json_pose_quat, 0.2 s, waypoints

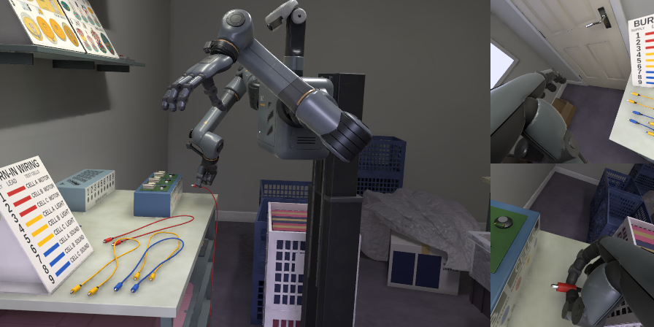R 279 -463 876, 34 0 -94, -42 -89 -15, 1, tips 16 30 108, 24 51 110, 6 45 63, -14 43 56. L 401 421 1235, 1 0 -100, -79 -62 -1, 96, tips 17 37 106, 32 -130 106, 6 -131 107, -21 -131 103. Base. Camera 545 1574 1307, -22 -96 -16, -98 21 4
{"right": {"position": [0.279, -0.463, 0.876], "rotation": [0.039, -0.958, 0.227, -0.170], "gripper": 0.001, "thumb": [0.016, 0.030, 0.108], "index": [0.024, 0.051, 0.110], "middle": [0.006, 0.045, 0.063], "ring": [-0.014, 0.043, 0.056]}, "left": {"position": [0.401, 0.421, 1.235], "rotation": [0.005, -0.899, 0.437, -0.006], "gripper": 0.096, "thumb": [0.017, 0.037, 0.106], "index": [0.032, -0.130, 0.106], "middle": [0.006, -0.131, 0.107], "ring": [-0.021, -0.131, 0.103]}, "base": [0.000, 0.000, 0.000]}

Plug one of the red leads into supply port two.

{"right": {"position": [0.287, -0.458, 0.904], "gripper": 0.000, "thumb": [0.019, 0.038, 0.106], "index": [0.024, 0.043, 0.105], "middle": [0.006, 0.045, 0.064], "ring": [-0.013, 0.043, 0.056]}, "left": {"position": [0.401, 0.422, 1.235], "thumb": [0.018, 0.037, 0.106], "index": [0.032, -0.131, 0.106], "ring": [-0.020, -0.131, 0.103]}}
